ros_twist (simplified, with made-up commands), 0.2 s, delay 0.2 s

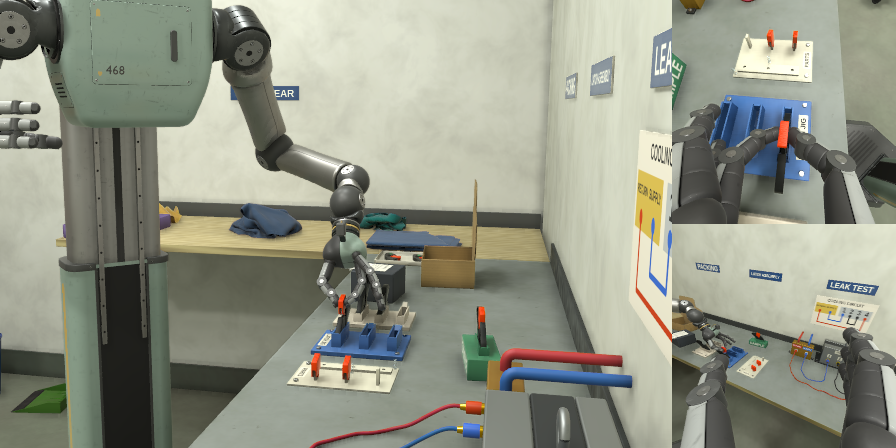R 455 -264 436, 42 91 -7, 89 -40 20, 126, tips 0 -75 145, 23 74 147, 0 74 147, -23 74 147. L 349 321 92, 52 -39 -76, -67 -74 -8, 3, tips 0 11 144, 23 -78 145, 0 -10 146, -23 -77 145. Base. Camera 1595 -495 477, -83 53 -15, 54 84 0

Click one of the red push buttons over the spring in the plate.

right_twist: {linear: {x: 0.000, y: 0.000, z: 0.000}, angular: {x: 0.00, y: 0.00, z: 0.00}}
right_gripper: {position: 0.126}
right_thumb: {thumb_x: 0.000, thumb_y: 0.000, thumb_z: 0.000}
right_index: {index_x: 0.000, index_y: 0.000, index_z: 0.000}
right_middle: {middle_x: 0.000, middle_y: 0.000, middle_z: 0.000}
right_ring: {ring_x: 0.000, ring_y: 0.000, ring_z: 0.000}
left_twist: {linear: {x: -0.006, y: 0.007, z: -0.016}, angular: {x: 0.00, y: 0.00, z: 0.00}}
left_gripper: {position: 0.000}
left_thumb: {thumb_x: 0.000, thumb_y: 0.000, thumb_z: 0.000}
left_index: {index_x: 0.000, index_y: 0.000, index_z: 0.000}
left_middle: {middle_x: 0.000, middle_y: 0.000, middle_z: 0.000}
left_ring: {ring_x: 0.000, ring_y: 0.000, ring_z: 0.000}
cmd_vel: {linear: {x: 0.000, y: 0.000}, angular: {z: 0.00}}
